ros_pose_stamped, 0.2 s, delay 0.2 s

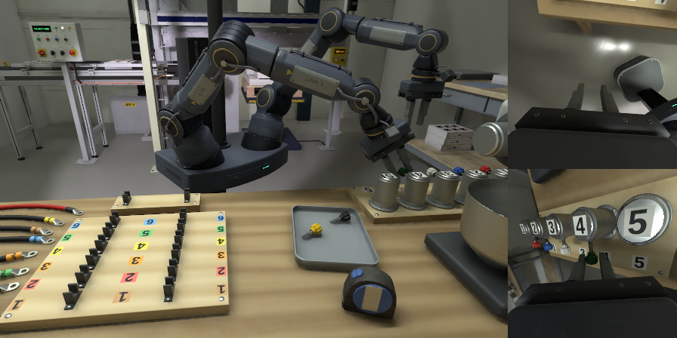R 639 94 926, 38 41 -83, -46 -69 -56, 25. L 551 329 995, 0 0 -100, -56 -83 0, 31. Camera 914 -628 1231, -69 59 -41, 65 76 1
right_pose: {position: {x: 0.6387, y: 0.0938, z: 0.9263}, orientation: {x: -0.911, y: 0.288, z: -0.126, w: 0.266}}
right_gripper: {position: 0.0253}
left_pose: {position: {x: 0.5506, y: 0.3295, z: 0.9954}, orientation: {x: -0.956, y: 0.294, z: -0.001, w: 0.001}}
left_gripper: {position: 0.0306}

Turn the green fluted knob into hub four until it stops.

right_pose: {position: {x: 0.6409, y: 0.0948, z: 0.9263}, orientation: {x: -0.936, y: 0.296, z: -0.118, w: 0.148}}
left_pose: {position: {x: 0.5507, y: 0.3293, z: 0.9954}, orientation: {x: -0.956, y: 0.294, z: -0.001, w: 0.001}}
